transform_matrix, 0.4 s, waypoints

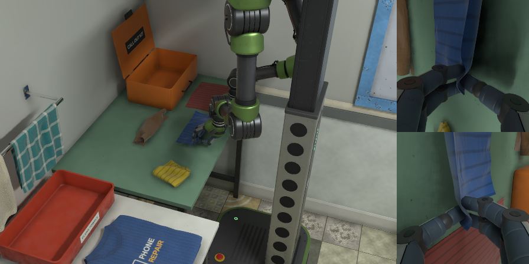R 316 -212 30, 68 0 -73, 73 -1 68, 0, tips 0 -5 142, 12 6 144, -12 6 144. L 317 1 30, 68 -1 -73, -73 0 -68, 0, tips 0 5 142, 12 -7 144, -12 -6 144. Base. Camera -278 1647 1401, 27 -75 -60, -94 -34 1
right matrix: 0.004 0.731 0.682 0.316 1.000 -0.007 0.002 -0.212 0.006 0.682 -0.731 0.030; gripper: 0.000; thumb: 0.000 -0.005 0.142; index: 0.012 0.006 0.144; middle: -0.012 0.006 0.144
left matrix: -0.006 -0.735 0.678 0.317 -1.000 0.004 -0.005 0.001 0.001 -0.679 -0.735 0.030; gripper: 0.000; thumb: 0.000 0.005 0.142; index: 0.012 -0.007 0.144; middle: -0.012 -0.006 0.144
base: 0.000 0.000 0.000

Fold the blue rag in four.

right matrix: 0.004 0.789 0.615 0.314 1.000 -0.006 0.001 -0.213 0.005 0.615 -0.789 0.034; gripper: 0.009; thumb: 0.000 -0.017 0.145; index: 0.012 0.017 0.146; middle: -0.012 0.017 0.146
left matrix: -0.006 -0.783 0.622 0.315 -1.000 0.004 -0.005 0.000 0.001 -0.622 -0.783 0.034; gripper: 0.009; thumb: 0.000 0.018 0.145; index: 0.012 -0.017 0.146; middle: -0.012 -0.017 0.146
